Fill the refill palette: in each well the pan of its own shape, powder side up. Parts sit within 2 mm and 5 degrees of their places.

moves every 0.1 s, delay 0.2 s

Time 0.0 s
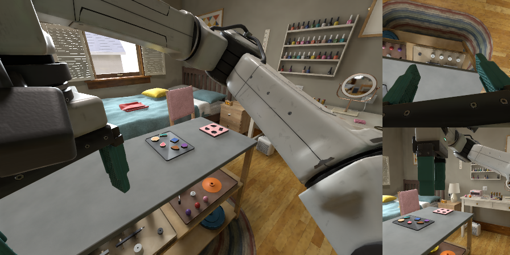C526 R468543275500600500450500413094e521503336

hold
B502498500
B506492500
B512485500
B518478500
B524472501
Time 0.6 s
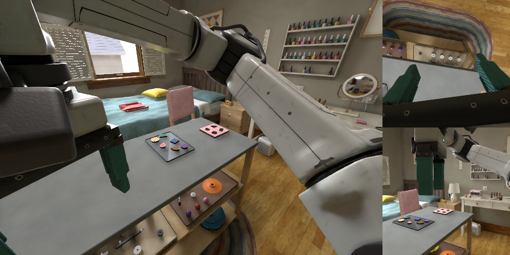C526 R469542279500600500450500414094e523502340

B528466501
B532461501
B535458501
B537455500
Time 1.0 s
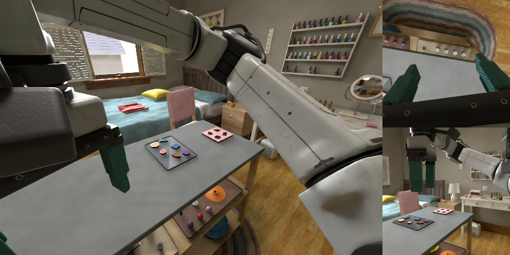C526 R468541281500600500450500414094e521502342

B538454500
B538454501
B537456501
B534459501
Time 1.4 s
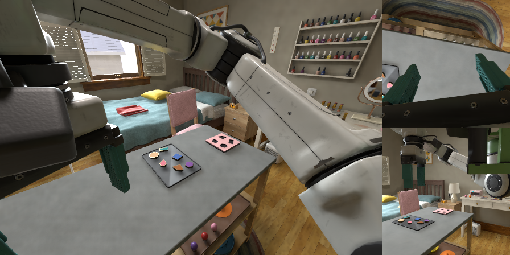C526 R470542284500600500450500413094e523502345

B531463500
B527468500
B521474501
B516481500
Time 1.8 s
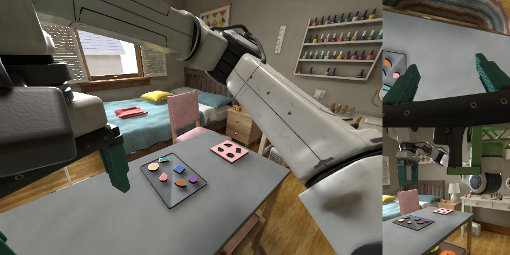C525 R468541280500600500450500413094e521501340

B510488500
hold
hold
hold
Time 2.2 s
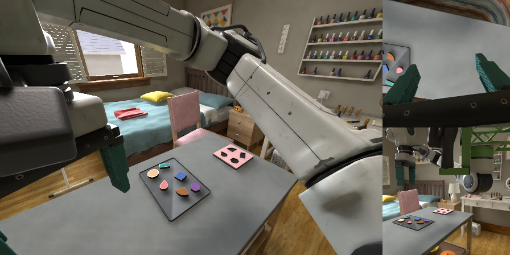C526 R468542277500600500449500414094e522502338

hold
hold
R500500501500500500460
R500504505500503500460
R501510512500507500460
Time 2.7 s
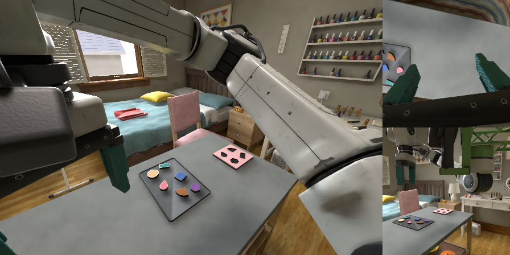C526 R469541276500600500451500413094e522501337

R502519522500512500500
R502526531500516500460
R502530537500519500466
R502531539500521500500
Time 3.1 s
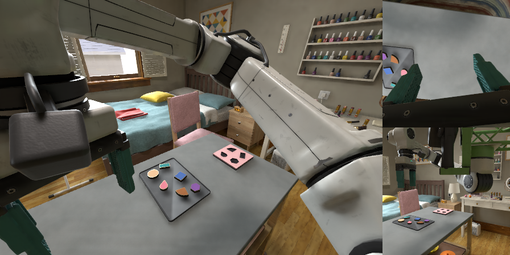C526 R469547283500600500439500420078e528505341

R502532539500522500500
R502533539500521500500
R502533539500521500500
R503532540501521500500
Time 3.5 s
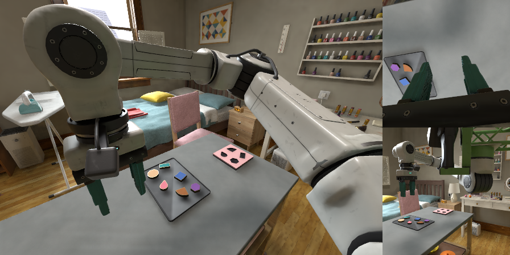C526 R470560300500600500418500443049e540514345

R503532539501521500500
R502532539500521500500
R502532539500521501500
R502532539501521501500
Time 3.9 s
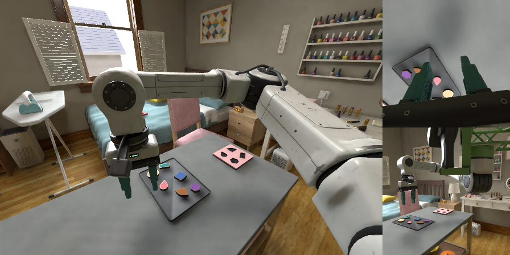C526 R471575317501600500404500471049e548522347

R502532539501521500500
R502533539500521500500
R503532540500522500500
R503532539501521500500
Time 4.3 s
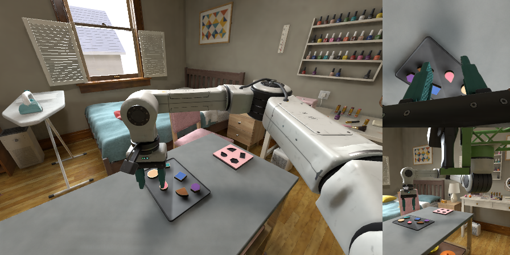C526 R471589334500600500400500503049e553530348

R502531537501520500500
R502528534500518500500
R501521526500514501500
R501513517501509501500
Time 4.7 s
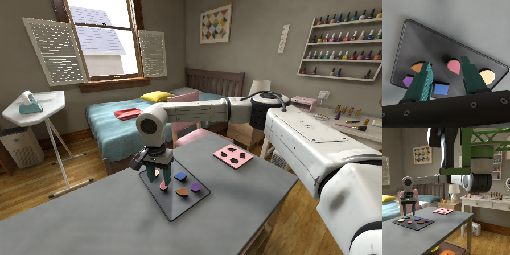C526 R473603350501600500406501533049e554537349

R500506508501504500500
hold
hold
hold
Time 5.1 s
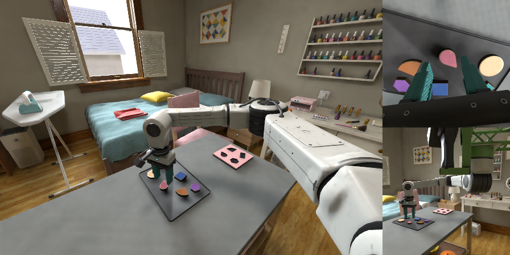C526 R473608357500600500410500544049e554539349

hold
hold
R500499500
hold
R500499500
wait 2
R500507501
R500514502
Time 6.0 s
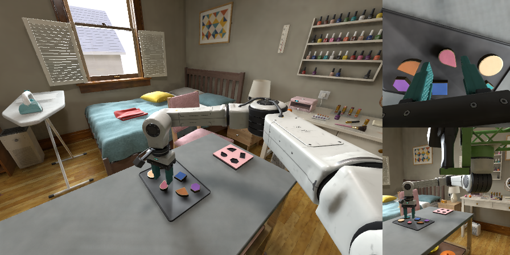C526 R473608357500600500410500544049e554539349

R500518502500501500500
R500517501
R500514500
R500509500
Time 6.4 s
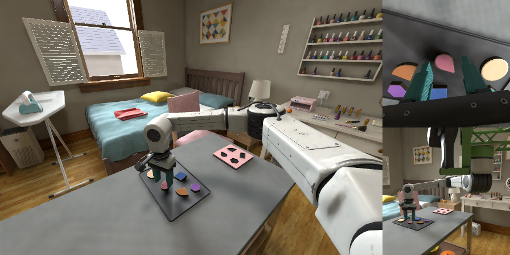C526 R473615357500600500410500545049e554543348

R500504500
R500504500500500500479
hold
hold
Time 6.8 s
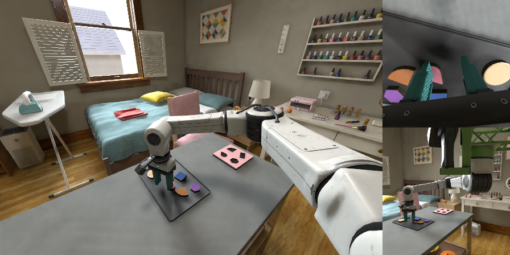C526 R472616357501600500410501545049e553544348

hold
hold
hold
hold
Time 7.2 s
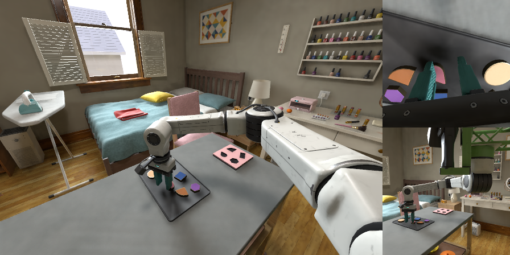C526 R473616357501600500410501545029e553544348

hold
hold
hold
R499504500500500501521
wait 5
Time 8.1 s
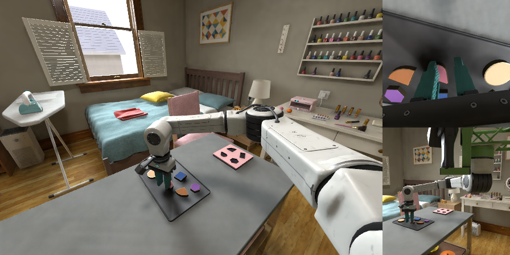C526 R472616358500600500410500545037e553544348

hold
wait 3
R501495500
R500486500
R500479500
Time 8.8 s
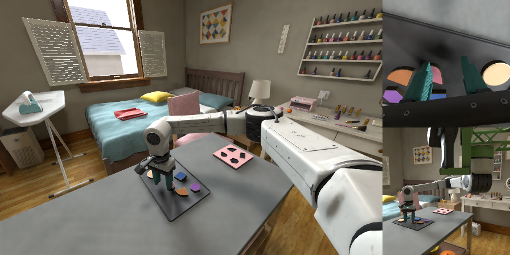C526 R472616357500600500410501545049e553543348

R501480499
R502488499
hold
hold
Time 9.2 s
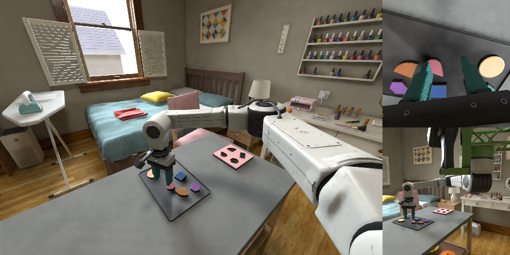C526 R473610358500600500411500546049e554541349

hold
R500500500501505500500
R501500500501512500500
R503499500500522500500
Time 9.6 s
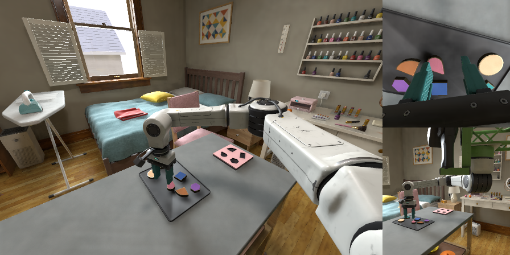C526 R473608357500600500412500547049e554539349

R504499500500530500500
R504500500500535500500
R504500500500537500500
R504500500500538500500
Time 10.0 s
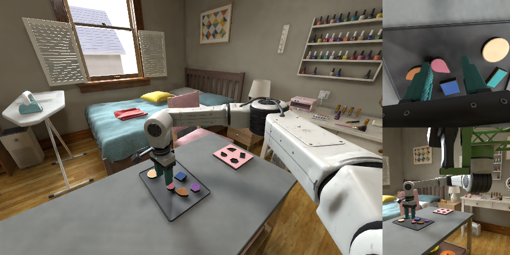C526 R474608357500600500438500578049e555539348

R504500500500539500500
R504500500500539500500
R504500500500539500500
R504500500500538500500
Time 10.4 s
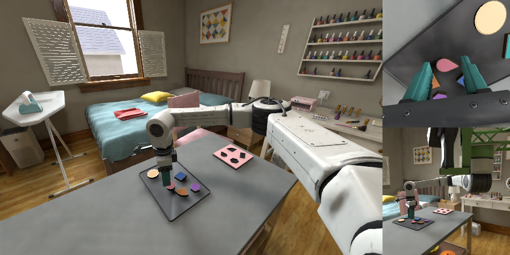C526 R476608357500600500491500600049e557538348

R504500500500538500500e507505499
R504500499500539500500e507505499
R504500500500539500500e505501500
R504500500500536500500
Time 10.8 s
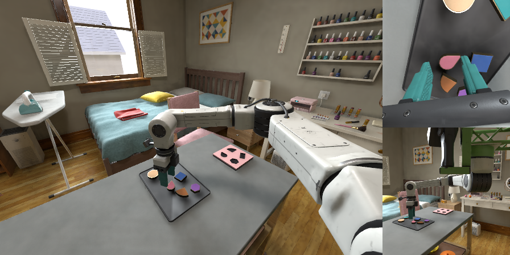C526 R477609357500600500547500588049e559540348

R504499500500533500500
R503498500500526500500
R502501500500517500500
R501500500500508500500
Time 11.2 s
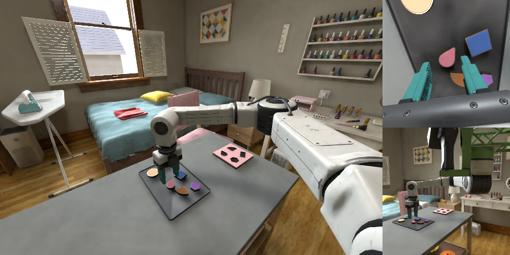C526 R479608359500600500583500556049e560539348

hold
hold
hold
R500507499
R500513499
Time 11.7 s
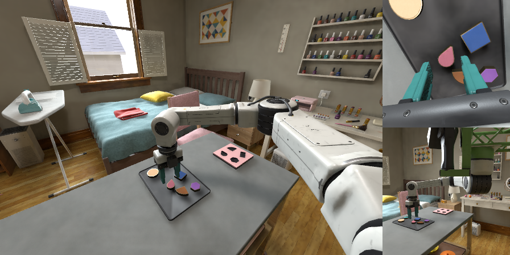C526 R479609359500600500587500550049e561539348

R501516500500501500500
R501515501
R500513500
R500509499
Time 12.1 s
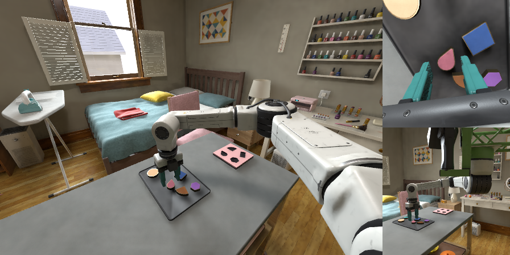C526 R480614359500600500587500549049e560543348

R500504500
hold
hold
R500500499500500500479
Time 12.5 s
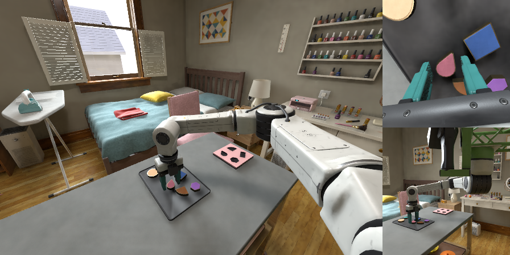C526 R480617359500600500587500549049e560544348

hold
R500499500
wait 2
R500500500
hold
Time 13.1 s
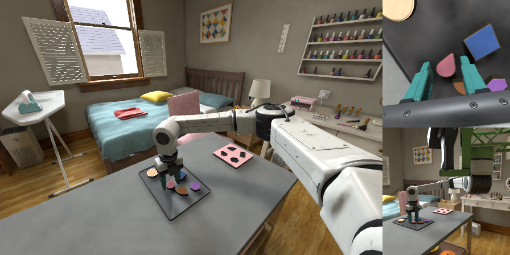C526 R479617359500600500587500549038e560544348

hold
hold
R500500500500500500495
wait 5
R500493500
R501486501
R506481504
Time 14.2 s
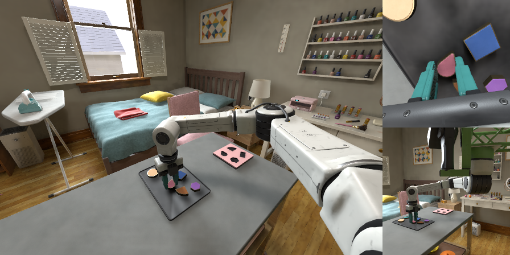C526 R479617359500600500587500549032e560543348

R512481509500499500500
R522483518500497500500
R531487525500496500500
R537491530500497500500
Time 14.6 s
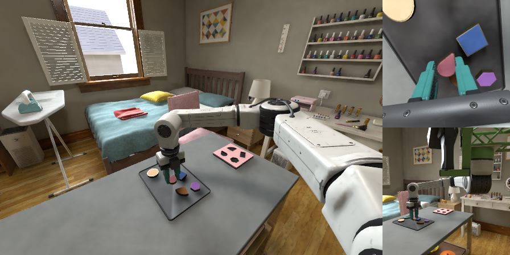C526 R483609361500600500587500550032e565539347

R539494531500497500500
R540496532500496500500
R540497532500496500500
R539498532500496500500
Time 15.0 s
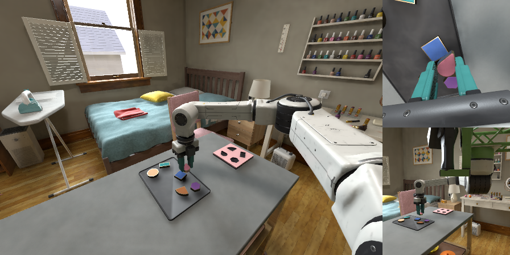C526 R499606374500600500584500555032e577537344

R539499531501496499500
R539500531501496499500
R540501532500496500500
R540503532500496500500
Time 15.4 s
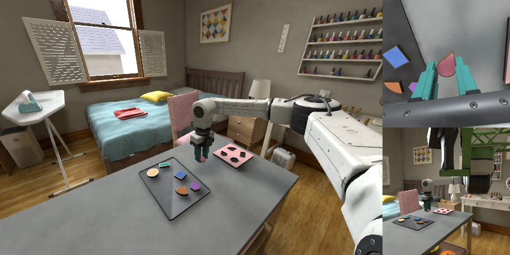C526 R516605388500600500580500560032e585537341

R539503531501496500500
R537503530501496500500
R534504528500497500500
R526503521500497500500
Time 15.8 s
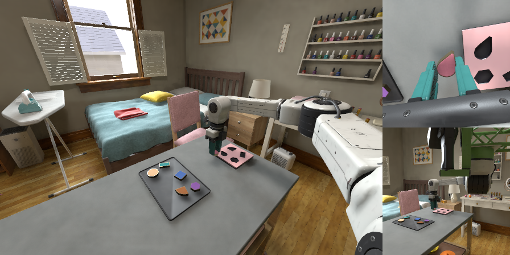C526 R533606401500600500576500565032e588539340

R517502513
R508501506
R502500502
hold
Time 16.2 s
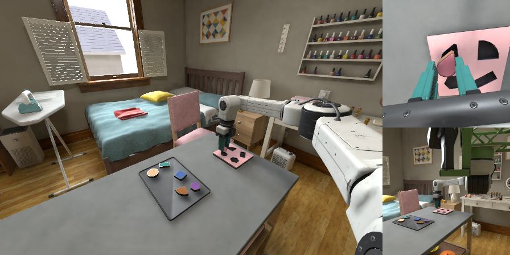C526 R543608409500600500574500567032e588540340

hold
R500506500500499500500
R500512500
R500513500
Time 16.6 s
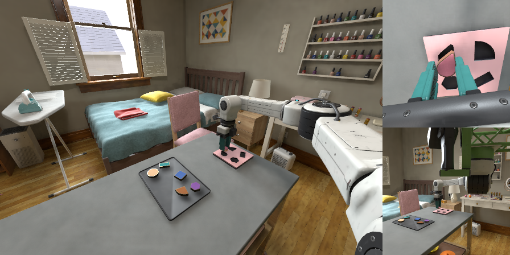C526 R543609409500600500574500568032e588540340

R500510500
R500508500
R500506500
R500505500
